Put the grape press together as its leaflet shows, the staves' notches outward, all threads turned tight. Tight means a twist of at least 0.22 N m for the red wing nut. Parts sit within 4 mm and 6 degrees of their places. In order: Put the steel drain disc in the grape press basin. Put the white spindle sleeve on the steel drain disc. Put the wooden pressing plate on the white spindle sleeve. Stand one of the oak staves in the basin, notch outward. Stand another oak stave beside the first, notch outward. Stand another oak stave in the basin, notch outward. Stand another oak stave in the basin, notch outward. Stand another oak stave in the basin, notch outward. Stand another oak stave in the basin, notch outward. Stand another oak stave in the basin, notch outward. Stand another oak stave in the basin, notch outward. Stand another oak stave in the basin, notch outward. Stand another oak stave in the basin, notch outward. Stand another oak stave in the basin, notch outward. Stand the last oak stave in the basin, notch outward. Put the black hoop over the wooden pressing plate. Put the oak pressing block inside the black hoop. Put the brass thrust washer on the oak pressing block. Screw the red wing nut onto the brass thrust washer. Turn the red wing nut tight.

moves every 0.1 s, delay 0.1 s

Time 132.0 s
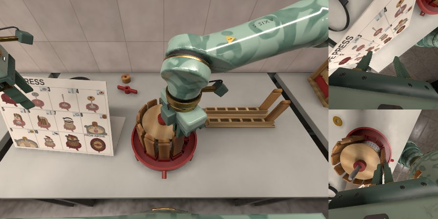C552 R508588299500600499550499413006e579516305 L405576319501600500553500415061e366532258 E499552

R500504500
R500505500
R500505500
R501505499
R500505499
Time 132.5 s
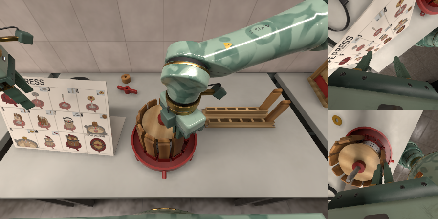C552 R508591299500600499550499414006e578517305 L405576319501600500553500415061e366532258 E499552

R500506499
R500505500
R500505500500500501500
R500505500
R500505500
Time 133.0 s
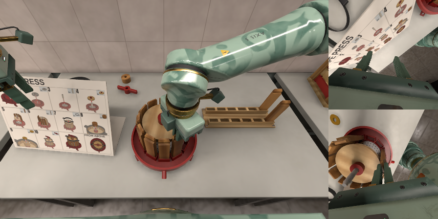C552 R508594299500600499550500414006e578519306 L405576319501600500553500415061e366532258 E499552

R500505500
R500505499
R500504499
hold
hold
